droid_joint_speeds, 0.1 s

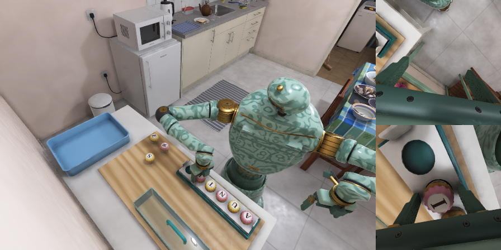R joints 95 66 -90 138 116 -106 51, 368 -250 870, 0 0 -100, -82 57 0, 72. L joints 138 60 -105 130 150 -112 116, 381 243 1023, 0 0 -100, -21 98 0, 110. Torso joints 237. Base. Camera 860 -144 1770, -64 -25 -72, -41 91 5

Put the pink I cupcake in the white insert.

[0.00, 0.00, 0.00, 0.00, 0.00, 0.00, 0.00, 0.29, 0.00, 0.00, 0.00, 0.00, 0.00, 0.00, 0.00, 0.00, 0.000, 0.000, 0.000, 0.00]
